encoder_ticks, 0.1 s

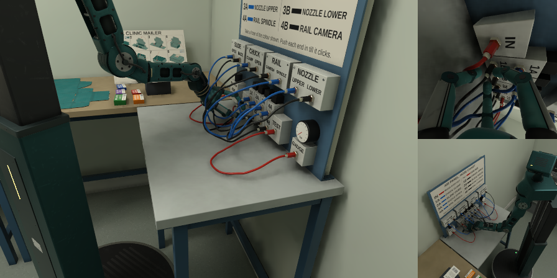R joints 15 7 74 -6 -48 70, 522 -229 53, 43 -79 -44, -30 -59 75, 25, tips 0 -21 153, 18 10 152, -18 10 152. Torso joints 828. Base. Camera -360 -697 444, 73 50 -46, 57 -82 2
2224,2133,2896,1979,1507,2841,25,0,-21,153,18,10,152,-18,10,152,828,0,0,2048

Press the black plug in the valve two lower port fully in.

2226,2135,2892,1980,1510,2839,21,0,-18,153,16,9,152,-16,9,152,828,0,0,2048
